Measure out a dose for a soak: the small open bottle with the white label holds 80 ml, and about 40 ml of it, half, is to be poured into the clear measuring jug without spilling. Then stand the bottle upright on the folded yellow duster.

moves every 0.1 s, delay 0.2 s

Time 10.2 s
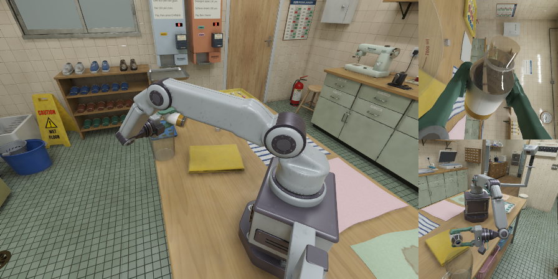C534 R465592428556507583522403493044

R499500500496500487500
R500499500497500489500
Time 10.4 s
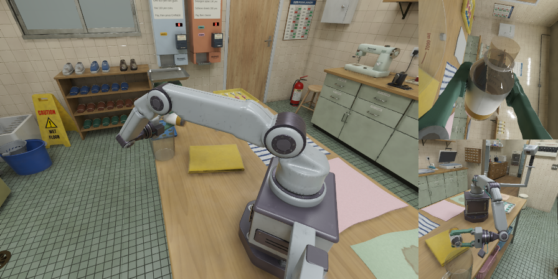C534 R465593428557503582510401497044

R500499500497500490500
R500499500498500493500
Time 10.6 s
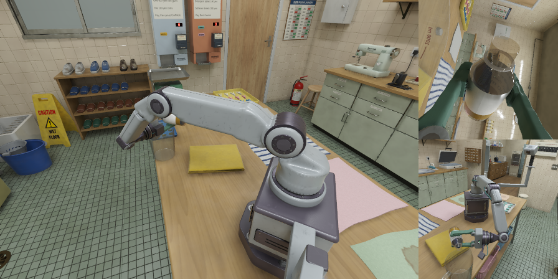C534 R465592428557500582501400500044

R500499500499500495500
hold
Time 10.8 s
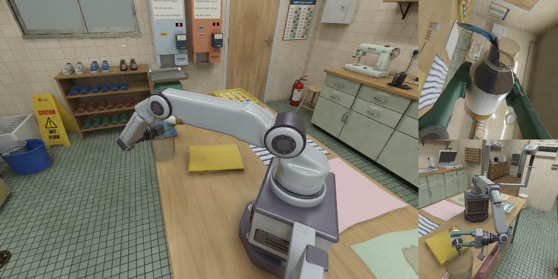C534 R465592428557498582493400502044

hold
hold
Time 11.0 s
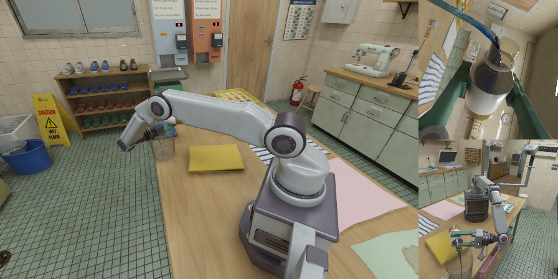C534 R465592428557496582490400502044

hold
hold
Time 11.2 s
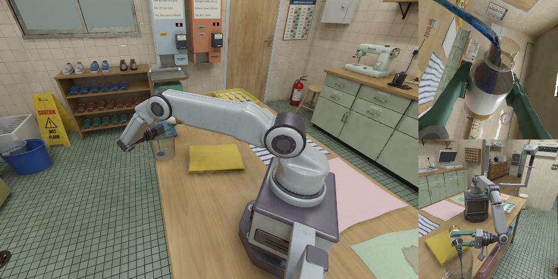C534 R465592428557496582490400502044

hold
hold
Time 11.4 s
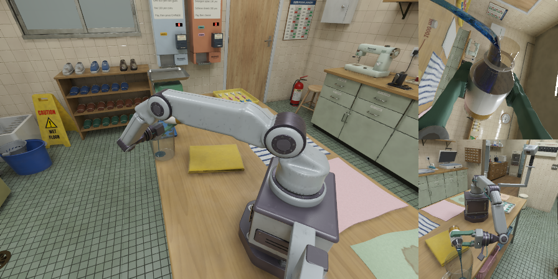C534 R465592428557496582490400502044

hold
hold
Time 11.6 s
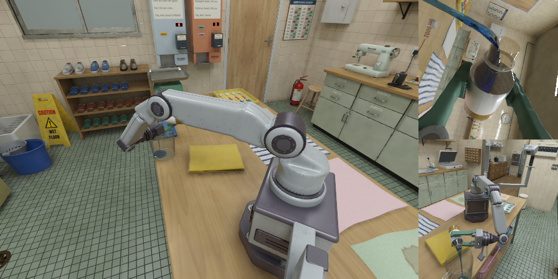C534 R465592428557496582491400502044

hold
hold
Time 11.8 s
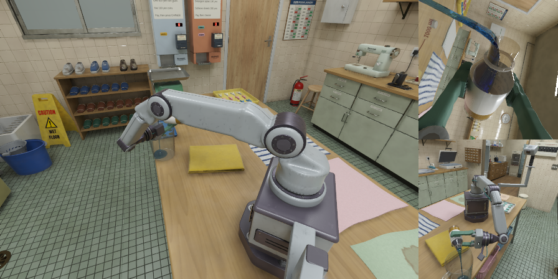C534 R465592428557496582491400502044

hold
hold
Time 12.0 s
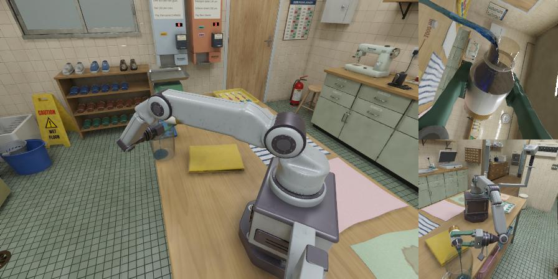C534 R465592428557496582491400502044

hold
hold
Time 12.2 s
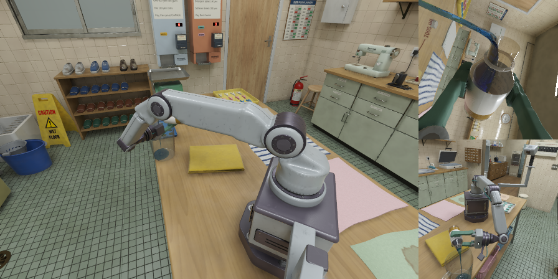C534 R465592428557496582491400502044

hold
hold
